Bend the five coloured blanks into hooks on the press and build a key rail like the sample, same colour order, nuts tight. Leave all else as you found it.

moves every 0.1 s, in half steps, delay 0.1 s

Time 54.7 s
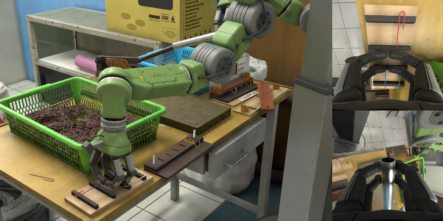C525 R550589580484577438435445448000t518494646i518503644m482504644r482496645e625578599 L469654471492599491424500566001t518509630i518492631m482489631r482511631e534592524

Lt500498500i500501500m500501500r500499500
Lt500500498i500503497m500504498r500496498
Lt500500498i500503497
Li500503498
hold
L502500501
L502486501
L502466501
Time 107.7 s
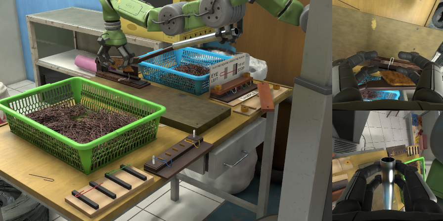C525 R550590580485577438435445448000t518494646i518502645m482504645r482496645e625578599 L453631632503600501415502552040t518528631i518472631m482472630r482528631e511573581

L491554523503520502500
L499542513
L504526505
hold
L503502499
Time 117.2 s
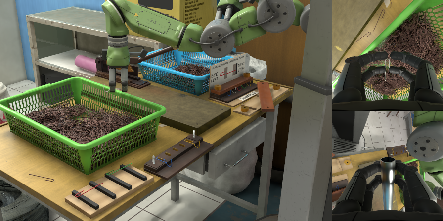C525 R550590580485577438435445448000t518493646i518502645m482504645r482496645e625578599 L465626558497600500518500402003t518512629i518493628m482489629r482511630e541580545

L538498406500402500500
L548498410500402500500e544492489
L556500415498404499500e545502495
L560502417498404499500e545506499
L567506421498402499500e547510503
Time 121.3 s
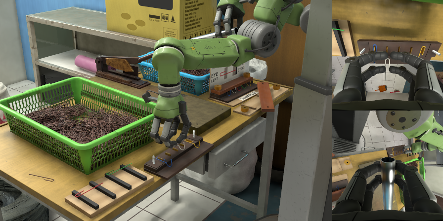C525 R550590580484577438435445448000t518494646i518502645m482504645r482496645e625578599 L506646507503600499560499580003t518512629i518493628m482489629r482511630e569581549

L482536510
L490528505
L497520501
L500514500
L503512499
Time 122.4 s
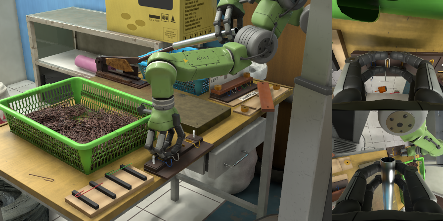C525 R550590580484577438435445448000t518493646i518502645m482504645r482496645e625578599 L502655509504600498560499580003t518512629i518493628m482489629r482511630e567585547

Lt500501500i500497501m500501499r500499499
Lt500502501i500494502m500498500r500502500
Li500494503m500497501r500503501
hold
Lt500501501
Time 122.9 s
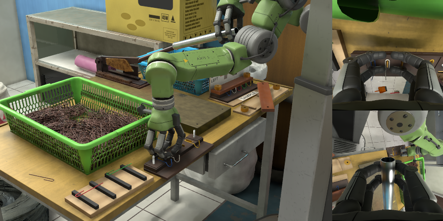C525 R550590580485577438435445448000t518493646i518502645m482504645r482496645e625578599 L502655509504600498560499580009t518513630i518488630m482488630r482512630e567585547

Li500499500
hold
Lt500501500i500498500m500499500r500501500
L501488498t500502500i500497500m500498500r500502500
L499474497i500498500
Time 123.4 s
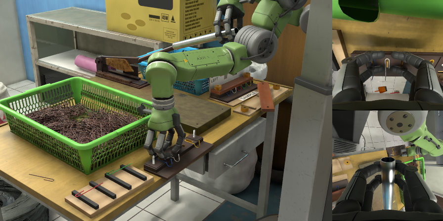C525 R550590580485577438435445448000t518493646i518502645m482504645r482496645e625578599 L502655509504600498560499580012t518514631i518486631m482486630r482514631e567585547

Re497496501 L495452492500496500500e497496498
L491434483502488501500
L474428458502470504500
L454436433502448504500
L434458416501436505500
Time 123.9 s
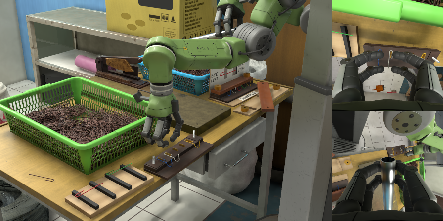C525 R550590580484577438435445448000t518494646i518502645m482504645r482496645e625578599 L500642505502600499552500586016t518516631i518484631m482484630r482516631e564582546

L419478414499432506500
L411494416498432508500
L406498415498432508500
L408500416498432508500
L408500416495432509500
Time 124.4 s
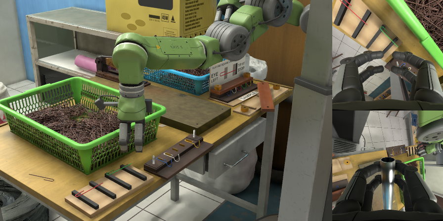C525 R550590580484577438435444448000t518493646i518502645m482504645r482496645e625578599 L479637484498600499495500600016t518516631i518484631m482484630r482516631e542578530

L409502419495432509500
L409502419495434509500
L418500427495442509500
L431500437495450509500
L448500454496462507500
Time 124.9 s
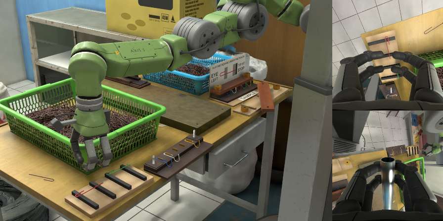C525 R550590580484577438435444448000t518493646i518502645m482504645r482496645e625578599 L456637463494600495440501580016t518516631i518484631m482484630r482516631e521571514

L463500468497472505500
L480502483498486503500
hold
L500502500499500502500
hold
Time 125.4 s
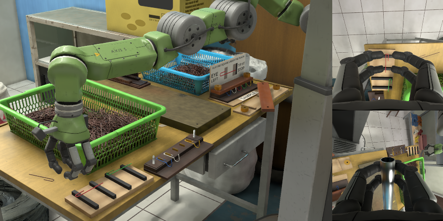C525 R550590580484577438435444448000t518493646i518502645m482504645r482496645e625578599 L448637456493599492425500566016t518516631i518484631m482484630r482516631e513567508

Le498488499
L503510499
L503522499
L504544500
L503556499
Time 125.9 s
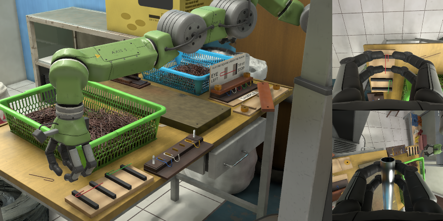C525 R550590580484577438435445448000t518493646i518502645m482504645r482496645e625578599 L448639456493599492425500566016t518516631i518484631m482484630r482516631e513566508

R499496497 L503558499
L503550499
L501536498
L503528499
L500514500
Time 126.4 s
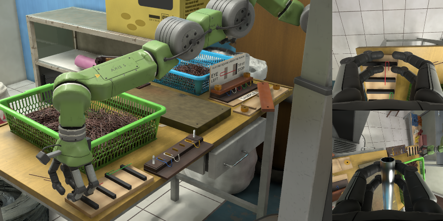C525 R550590580484577438435445448000t518493646i518502645m482504645r482496645e625578599 L448652456493599492425500566016t518516631i518484631m482484630r482516631e512570507

hold
hold
Lt500497500i500502500m500501501r500499501
Lt500494500i500505500m500504501r500496501
hold
Lt500496500i500505500m500505500r500495500
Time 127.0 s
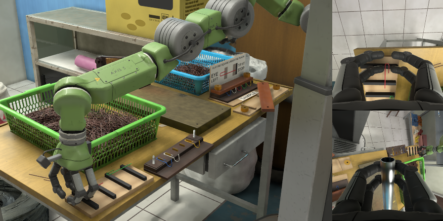C525 R550590580484577438435445448000t518493646i518502645m482504645r482496645e625578599 L448654456492599491425500566011t518513631i518486631m482486630r482514630e511571506

Lt500497500i500505500m500505500r500495500
Lt500497500i500505500m500505500r500495500
Lt500496500i500505500m500499500r500501500
Lt500496500i500504500m500500499r500500499
L503504499t500500499i500502498m500503498r500497498
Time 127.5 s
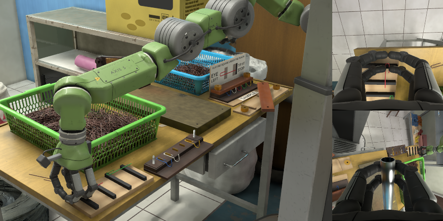C525 R550590580484577438435445448000t518493646i518502645m482504645r482496645e625578599 L448654456492599491425500566000t518507631i518493631m482489631r482511631e511571506

Lt500500498i500503497m500505498r500495498
Lm500505499r500495499
hold
Li500502499
hold
L503490499
L502472501
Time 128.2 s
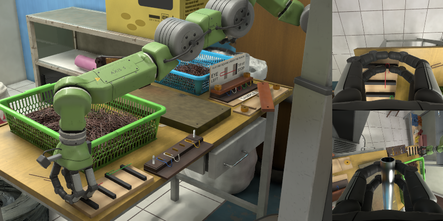C525 R550590580484577438435445448000t518493646i518502645m482504645r482496645e625578599 L448654456492599491425500566000t518508630i518494630m482489631r482511631e511571506

L501442503500504500500
L501418510500512500500
L501414529500540500500e520488521
L501424552501572498500e524498531
L502438567501594498500e522504532
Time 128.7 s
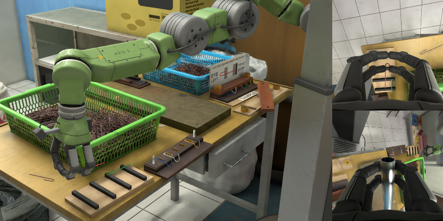C525 R550590580484577438435445448000t518493646i518502645m482504645r482496645e625578599 L448637460490599493438500579000t518508630i518494630m482489631r482511631e515568510

L501448571501600498500
L501460575501600498500
L499472579501600498500
L499484583501602498500
L497492587501602498500
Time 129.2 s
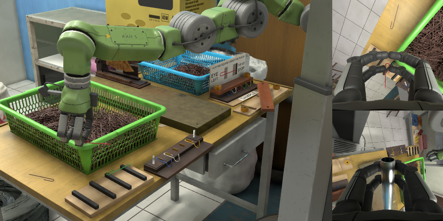C525 R550590580485577438435445448000t518493646i518502645m482504645r482496645e625578599 L448627479489599501521501598000t518508630i518494630m482489631r482511631e520569518

L495498588501600498500
L495500588501600498500
L495500588501600498500e495512527
Re496498500 L495500588501600498500e493514526
L495500588501600498500
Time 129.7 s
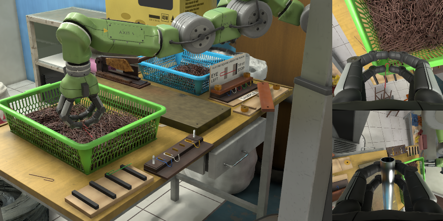C525 R550590580484577438435445448000t518493646i518502645m482504645r482496645e625578599 L446626502495600508589501545000t518508630i518494630m482489631r482511631e520571526

L495498588501598498500
L497500587501598498500
L497500587503598499500
L495500588502598501500
L495500588502598501500
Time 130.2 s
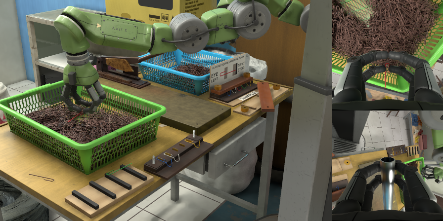C525 R550590580484577438435445448000t518493646i518502645m482504645r482496645e625578599 L445626525504600509591500459000t518508630i518494630m482489631r482511631e518573533

L498500588500598500500
L498500588500600500500
L495498588500600500500
L495500588502598501500
L497500587502598501500
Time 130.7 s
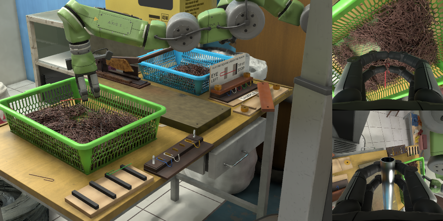C525 R550590580484577438435445448000t518493646i518502645m482504645r482496645e625578599 L444627548509600502526500403000t518508630i518494630m482489631r482511631e515575543

L498500588502598501500
L498498588500598500500
L498498588502598501500
L498500588502598501500
L498500588502598501500
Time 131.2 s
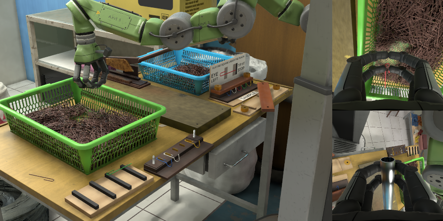C525 R550590580484577438435445448000t518493646i518502645m482504645r482496645e625578599 L443627571508600495442500419000t518508630i518494630m482489631r482511631e512577553

L498498588502598501500
L498498588502598501500
L498498588502598501500
L498500588503600499500
L498502588502600501500
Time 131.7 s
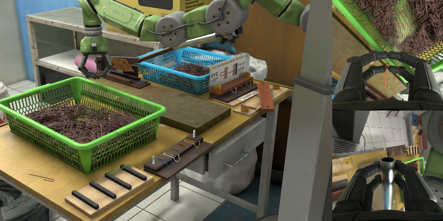C525 R550590580484577438435445448000t518493646i518502645m482504645r482496645e625578599 L442627594501600491400500493000t518508630i518494630m482489631r482511631e510578565

L501506592502598501500
L508524598502582501500
L515548603502560501500
L522566591502536501500
L523566575
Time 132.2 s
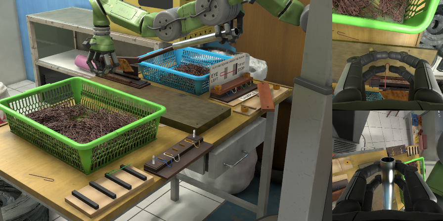C525 R550590580484577438435445448000t518493646i518502645m482504645r482496645e625578599 L443634620496600493420501559000t518508630i518494630m482489631r482511631e508577577

L519554554
L513538536
L508520517
hold
hold
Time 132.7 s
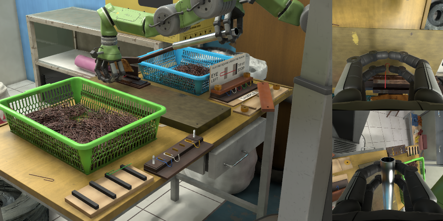C525 R550590580484577438435445448000t518493646i518502645m482504645r482496645e625578599 L446645631495600493421501562000t518508630i518494630m482489631r482511631e508575585

hold
hold
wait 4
L510500506
L518502516
L525504524
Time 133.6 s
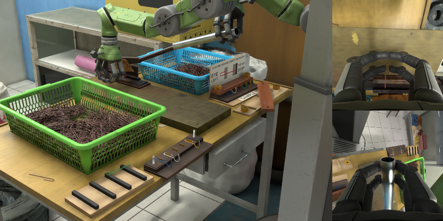C525 R550590580484577438435445448000t518493646i518502645m482504645r482496645e625578599 L447645631495600494421500562000t518508630i518494630m482489631r482511631e508575584

L524504526
L520504521
L513502513
L510500511
L508500510
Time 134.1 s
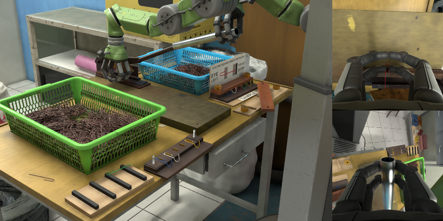C525 R550590580485577438435445448000t518493646i518502645m482504645r482496645e625578599 L452647637495600494421500562000t518508630i518494630m482489631r482511631e510575587

hold
L504500500
hold
hold
Lt500500499i500501500m500503498r500497498
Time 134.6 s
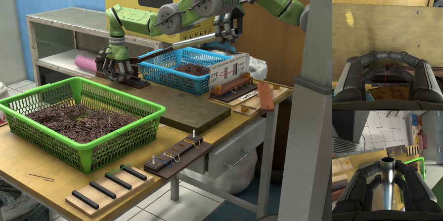C525 R550590580484577438435445448000t518493646i518502645m482504645r482496645e625578599 L453647638495600494421500562000t518508630i518494630m482489631r482511631e511575588

Lt500504500i500495500m500499498r500501498
Lt500509501i500490500m500494499r500506499
Lt500509501i500488501m500493500r500507500
hold
hold
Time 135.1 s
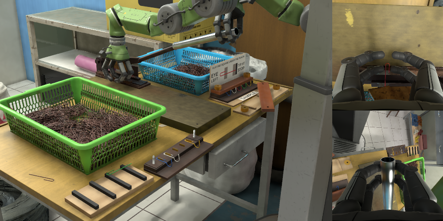C525 R550590580484577438435445448000t518493646i518502645m482504645r482496645e625578599 L453647638495600494421500562016t518517631i518485630m482484631r482516631e511575588

hold
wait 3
R501500498
hold
hold
hold
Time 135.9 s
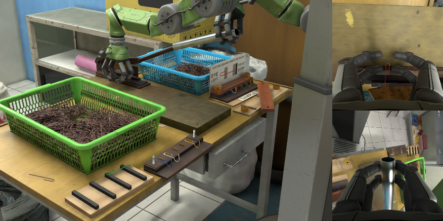C525 R550590580485577438435445448000t518493646i518502645m482504645r482496645e625578599 L453647638495600494421500562020t518518631i518482631m482482631r482518631e511575588

Rt500531480i500462470m500462471r500539470 L494496487498500499500
Rt500515492i500481489m500481489r500520489 L483492474t500506500i500495500m500494500r500506500
Rt500499500i500501500m500501500r500499500 L481480458501490498500t500511501i500489500m500489500r500511500
R501496498t500498500i500502500m500502500r500498500 L490466447503480499500
R502504497504500500500t500498500i500503500m500502500r500497500 L514444450504462500500
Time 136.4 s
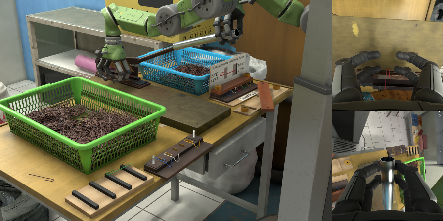C525 R550590580485577438435445448000t519490647i518503646m482506646r482494646e625578599 L450645632497600494419501558034t518526631i518475631m482475631r482524631e510575586

R506518494510498499500t500499499i500503500m500502500r500498499 L541426459505448499500t500502500
R511536493515496498500i500502500m500501500r500500499 L557416467507440497500t500501499
R514548492518494497500t500504498r500502499 L561418469505438496500t500500499
R514556492520496498500t500505498 L563426473503438495500
R514558492522496499500t500506498r500504498 L570436477500438496500
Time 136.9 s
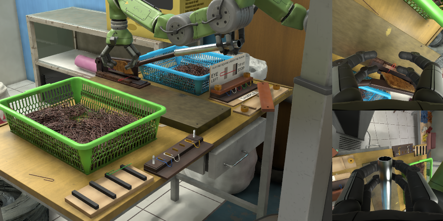C525 R552599578487583446436452440005t519486648i518506645m482508646r482490647e627580597 L460626622499600499401499515042t518529631i518471631m482471631r482528631e518580576

R514558492522496499500t500507498m500499500r500504498 L580454483497438493500
R513556494522496499500t500507498i500499500r500505498 L590470491494438491500
R512546496517498499500t500507498 L595480494490438489500
R509534496513498498500r500504499 L596484495490440489500
R507524497510498499500t500505498 L598486496489440491500
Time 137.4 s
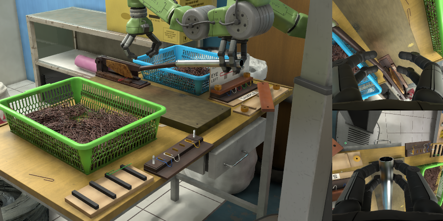C525 R555614577489591460438463431000t519491647i518506645m482508646r482494645e632586595 L482617619505600496408503461042t518529630i518471631m482471631r482528631e530574569

R505524496507498500500r500501500 L597490494489440491500
R502522492504500500500t500499500i500502500m500500499r500498500 L598502489492444490500
R502524489t500498500i500503500m500501500r500497500e503506499 L597520482494452491500e546504462
R498530487t500498501i500503501r500497501e503500499 L588550471494468494500e548534456
R498536485m500501501 L574574463
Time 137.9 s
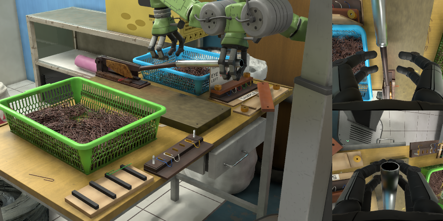C525 R555620576490593464438466429001t519491646i518508646m482508646r482492646e634588594 L506618616513599494436504423042t518529630i518471631m482471631r482528631e543569561

R498534485m500501501 L561580462
R498528487r500499500 L549568466
R498514492 L536550475
R500504496 L525534482
L513518489
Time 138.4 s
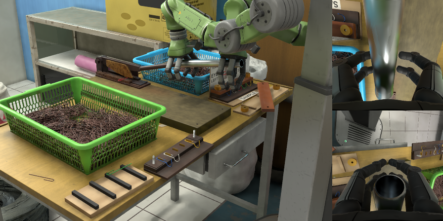C525 R554627573490593464438466429004t519490647i518510647m482510647r482490646e634590594 L519635608515599493438504421042t518529630i518471631m482471631r482528631e553579550

R503500499498500499500
hold
R502498501500500500500
hold
hold
R502508497e505492499 L503508499502500501500t500494500i500506500m500506500r500494500
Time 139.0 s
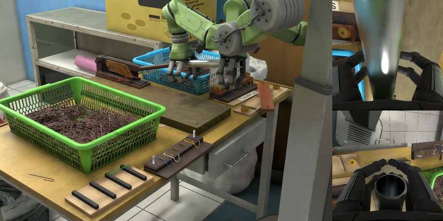C525 R554627573490593464438466429004t519490647i518510647m482510647r482490646e634590594 L519636607515599493438504421042t518529630i518471631m482471631r482528631e554580548

R502518497502500501500 L503516499t500488500i500512500m500511500r500488500
R502524497 L502520501502500504500t500489500i500512500m500512500r500488500
R503528495502500501500 L502522501t500492500i500513500m500512500r500487500
R503534495502500501500 L503522499t500495500i500506499m500506499r500494499
R503536495502500501500 L504526498t500495500i500506499m500506499r500495499
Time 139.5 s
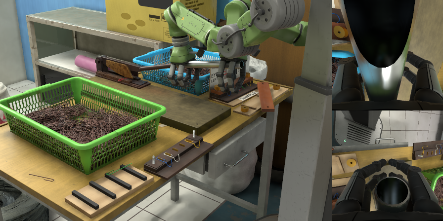C525 R554629573489593465438466429004t519490647i518510647m482510647r482490646e635589594 L519639608513599495438504421018t518517631i518483631m482483631r482516631e554582547

R504542493 L502530497499498502500t500504500i500503499m500503499r500497499
R502548492 L502536497t500502499i500507498m500507498r500493498
R502552492503500499500 L503542495499500502500t500497500i500501500m500501500r500499500
R503558490 L505546496t500497500i500501500m500501500r500499500
R503560490503502499500 L505550496t500495498i500503498m500503498r500497498
